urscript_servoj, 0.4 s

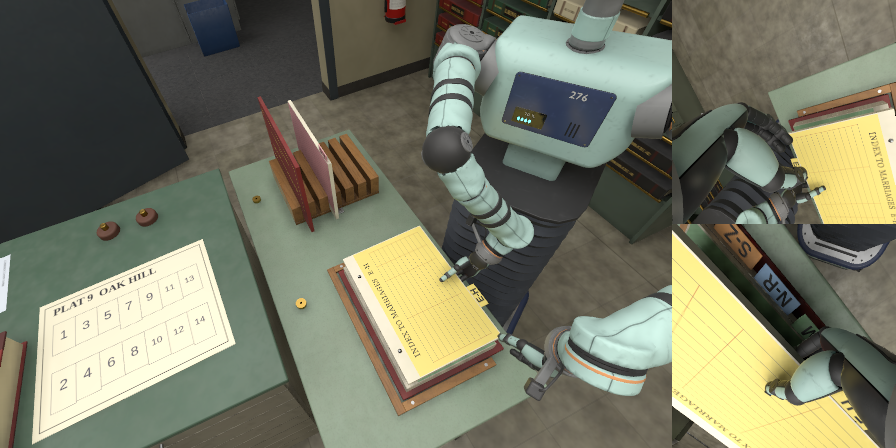R joints 94 0 -125 97 -149 93 134, 380 -48 907, 85 -49 -20, -18 10 -98, 7, tips 13 29 105, 18 49 107, 3 50 106. L joints 89 41 -84 57 154 -110 157, 546 126 1108, -20 -76 -62, 18 -65 74, 30, tips 12 -18 104, 17 -60 105, 3 -60 105. Torso joints 362. Base. Camera 860 62 1736, -45 -43 -78, -60 80 -9
servoj([1.6439, 0.0016, -2.1745, 1.6917, -2.6084, 1.6256, 2.3442]) # right
rq_move(232) # right
set_thumb([0.013, 0.029, 0.105]) # right
set_index([0.018, 0.049, 0.107]) # right
set_middle([0.003, 0.050, 0.106]) # right
servoj([1.5585, 0.7171, -1.4608, 0.9870, 2.6956, -1.9252, 2.7384]) # left
rq_move(161) # left
set_thumb([0.012, -0.018, 0.104]) # left
set_index([0.017, -0.060, 0.105]) # left
set_middle([0.003, -0.060, 0.105]) # left
set_torso([0.362])
set_base([0.000, 0.000, 0.0000])

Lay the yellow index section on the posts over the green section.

servoj([1.5973, 0.1147, -2.0652, 1.7438, -2.5331, 1.5052, 2.2895]) # right
rq_move(202) # right
set_thumb([0.013, 0.023, 0.105]) # right
set_index([0.017, 0.055, 0.106]) # right
set_middle([0.003, 0.055, 0.105]) # right
set_middle([0.004, -0.061, 0.105]) # left
set_base([0.000, 0.000, 0.0005])
